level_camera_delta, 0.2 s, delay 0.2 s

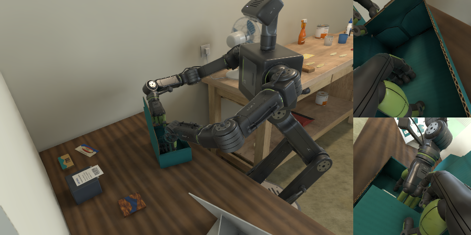R -132 661 1084, 7 97 -22, 27 -23 -93, 27, tips 16 18 106, 16 76 108, 6 43 74, -10 40 66, -22 39 60. L -103 761 1002, 0 100 1, 49 1 -87, 45, tips 15 -18 123, 21 -79 125, 4 -77 125, -12 -80 122, -27 -82 110. Base. Camera 778, -5 49 87, 100 10 0

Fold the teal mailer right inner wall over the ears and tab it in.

R505537483495500498499t501500500i500500500m500500499r500500500l500500500 L505520495497500498505t500503501i500499501m500499500r500499500l500500500 B500500500
